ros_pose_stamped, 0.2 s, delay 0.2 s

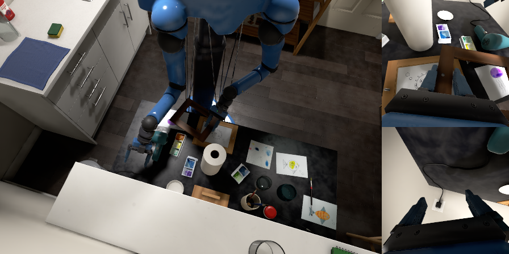R 461 -459 129, 63 -44 -64, 23 89 -39, 94. L 294 -41 93, 57 -51 -64, -67 -74 0, 39. Base. Camera 785 -229 1244, -40 6 -91, 12 99 2
right_pose: {position: {x: 0.4606, y: -0.4587, z: 0.1291}, orientation: {x: 0.035, y: 0.905, z: -0.230, w: 0.356}}
right_gripper: {position: 0.0940}
left_pose: {position: {x: 0.2941, y: -0.0408, z: 0.0931}, orientation: {x: 0.846, y: -0.326, z: 0.394, w: 0.151}}
left_gripper: {position: 0.0393}
base: {forward: 0.0000, left: 0.0000, turn_left: 0.000}

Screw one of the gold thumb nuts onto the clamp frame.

right_pose: {position: {x: 0.4615, y: -0.4573, z: 0.1294}, orientation: {x: 0.034, y: 0.905, z: -0.231, w: 0.356}}
left_pose: {position: {x: 0.2946, y: -0.0396, z: 0.0931}, orientation: {x: 0.846, y: -0.325, z: 0.393, w: 0.154}}
left_gripper: {position: 0.0000}
base: {forward: 0.0049, left: 0.0018, turn_left: 0.020}
